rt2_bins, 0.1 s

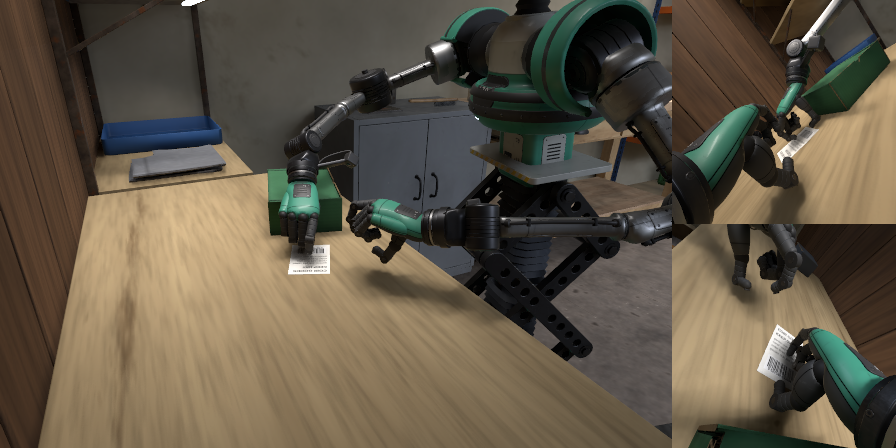R 543 138 841, 3 14 -99, 18 97 14, 27, tips 17 18 107, 17 77 108, 6 43 75, -10 40 66, -21 39 59. L 459 214 890, 52 -41 -75, -59 46 -67, 28, tips 16 -17 107, 16 -76 108, 6 -44 75, -10 -40 66, -22 -39 60. Base. Camera 641 914 1241, -17 -90 -40, -98 19 -1

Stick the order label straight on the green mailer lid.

0 128 128 128 128 128 128 223 128 128 128 128 128 128 128 128 128 128 128 128 128 128 128 128 128 128 128 128 128 181 128 128 128 128 128 128 128 128 128 128 128 128 128 128 128 128 128 128
